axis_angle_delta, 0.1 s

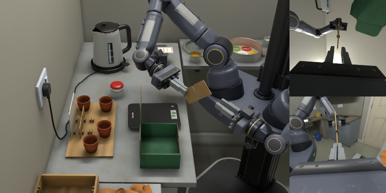R 382 -123 233, 0 98 -18, 100 0 0, 2. L 381 37 253, 0 -98 18, 100 0 0, 20. Base. Camera 1325 585 1046, -58 -56 -58, -70 72 1

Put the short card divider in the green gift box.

right position: 0.0 0.0 0.0; gripper: 0.0
left position: 0.0 -0.9 0.1
